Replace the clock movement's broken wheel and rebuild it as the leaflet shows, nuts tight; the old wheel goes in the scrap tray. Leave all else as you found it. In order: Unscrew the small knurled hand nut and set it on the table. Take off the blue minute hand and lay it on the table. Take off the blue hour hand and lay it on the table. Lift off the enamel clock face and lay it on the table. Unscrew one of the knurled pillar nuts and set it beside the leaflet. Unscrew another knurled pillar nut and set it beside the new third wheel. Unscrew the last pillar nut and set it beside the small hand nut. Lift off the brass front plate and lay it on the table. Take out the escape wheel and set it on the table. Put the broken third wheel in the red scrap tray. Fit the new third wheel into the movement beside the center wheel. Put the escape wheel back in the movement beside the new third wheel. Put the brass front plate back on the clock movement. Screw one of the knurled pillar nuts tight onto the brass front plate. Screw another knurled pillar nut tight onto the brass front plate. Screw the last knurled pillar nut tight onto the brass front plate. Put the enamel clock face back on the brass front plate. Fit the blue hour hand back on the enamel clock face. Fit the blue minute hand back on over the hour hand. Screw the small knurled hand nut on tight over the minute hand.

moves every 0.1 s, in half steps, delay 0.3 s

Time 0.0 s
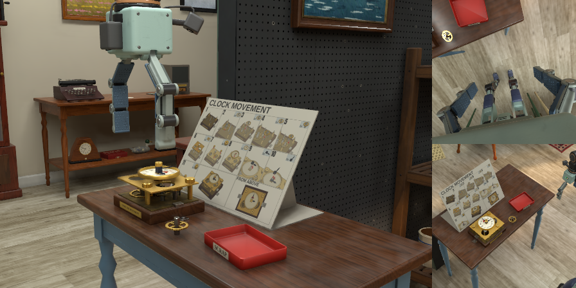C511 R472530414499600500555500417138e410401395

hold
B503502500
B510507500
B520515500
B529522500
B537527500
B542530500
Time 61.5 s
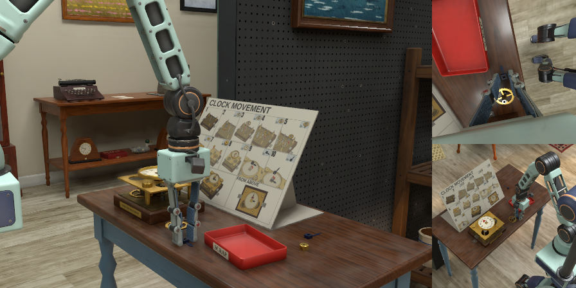C511 R483593480500600500421500438024e448444463

R484436541
R475440569500500500528
R470452586
R467458595500500500531
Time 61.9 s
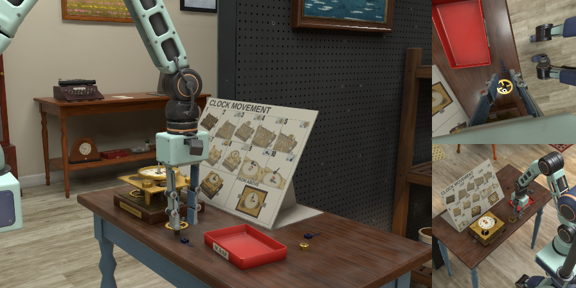C511 R482582483500600500421500438038e442439462

R467460595
R467460593500500502529
R465462595
R467464593502500500531
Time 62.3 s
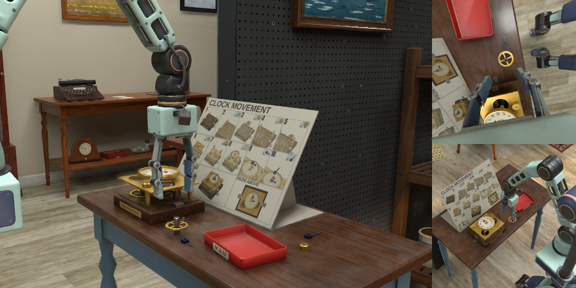C511 R475571502500600500421500438076e431435466

R467468593502500500500
R468476590500500502512
R476506567
R486534539502500500500
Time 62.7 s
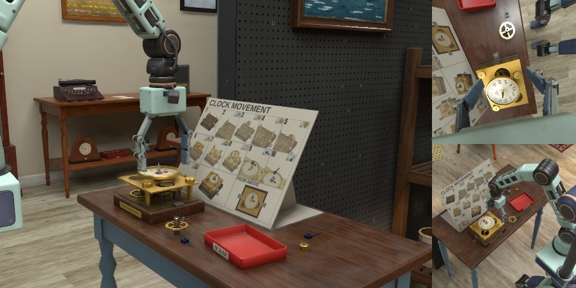C511 R468563523500600500421500438116e425435472

R494536515
R499524504
R500510500e512504498
Re509500494
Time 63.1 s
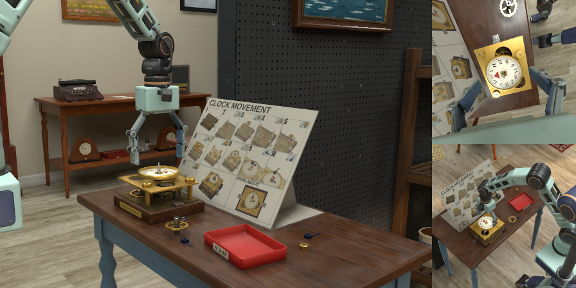C511 R464565536500600499421500438122e424439480

hold
R500500500
hold
hold
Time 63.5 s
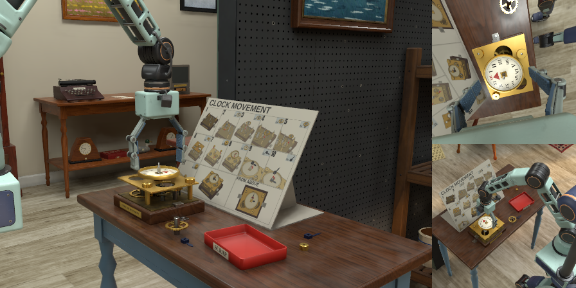C511 R464567536500600500421500438122e426440481

hold
R502508500
R502516500
R500520500
R500518500
R500512500
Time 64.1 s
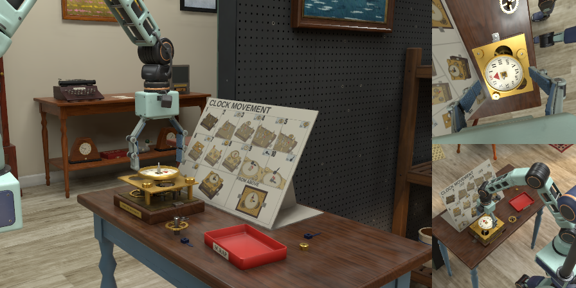C511 R464568536500600500421500438122e426440481

hold
hold
R500498500500500500480
hold
